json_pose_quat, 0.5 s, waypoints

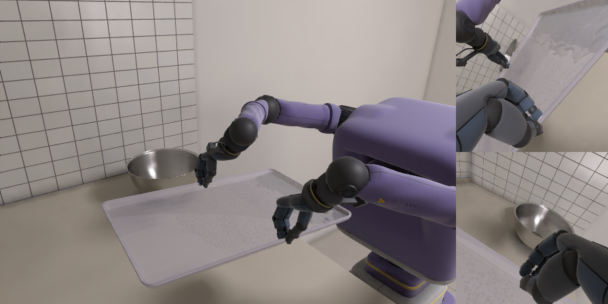R 669 -278 162, 28 -1 -96, -6 -100 0, 0, tips 18 30 104, 26 42 105, 7 42 105. L 655 38 162, 29 -4 -96, 6 100 -2, 0, tips 17 -34 105, 26 -46 105, 7 -46 105. Camera 1098 456 597, -53 -76 -38, -82 57 -1
{"right": {"position": [0.669, -0.278, 0.162], "rotation": [0.003, 0.989, -0.032, 0.141], "gripper": 0.000, "thumb": [0.018, 0.030, 0.104], "index": [0.026, 0.042, 0.105], "middle": [0.007, 0.042, 0.105]}, "left": {"position": [0.655, 0.038, 0.162], "rotation": [0.146, 0.030, 0.989, -0.014], "gripper": 0.000, "thumb": [0.017, -0.034, 0.105], "index": [0.026, -0.046, 0.105], "middle": [0.007, -0.046, 0.105]}}

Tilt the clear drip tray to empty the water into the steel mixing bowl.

{"right": {"position": [0.673, -0.281, 0.183], "rotation": [0.000, 0.990, -0.014, 0.140], "thumb": [0.022, 0.059, 0.087], "index": [0.026, 0.020, 0.088], "middle": [0.007, 0.030, 0.097]}, "left": {"position": [0.650, 0.033, 0.185], "rotation": [0.146, 0.017, 0.989, -0.016], "thumb": [0.022, -0.067, 0.084], "index": [0.026, -0.024, 0.091], "middle": [0.007, -0.035, 0.099]}}
